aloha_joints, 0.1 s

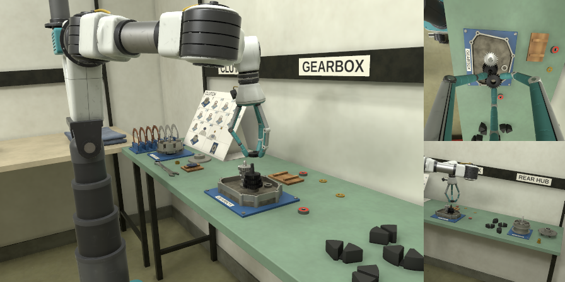R joints 81 72 -89 136 78 -86 90, 434 -295 145, 6 -2 -100, 90 -44 6, 34, tips 0 -25 199, 18 10 198, -22 12 199. Torso joints 396. Base. Camera -118 -1145 416, 43 88 -22, 89 -45 -6
[1.416, 1.259, -1.553, 2.372, 1.362, -1.507, 1.575, 0.20, 0.000, -0.025, 0.199, 0.018, 0.010, 0.198, -0.022, 0.012, 0.199, 0.396, 0.000, 0.000, 0.000]

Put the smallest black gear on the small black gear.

[1.400, 1.248, -1.565, 2.367, 1.379, -1.503, 1.599, 0.11, -0.001, -0.006, 0.194, 0.002, -0.002, 0.192, 0.000, -0.006, 0.189, 0.397, 0.000, 0.000, 0.000]
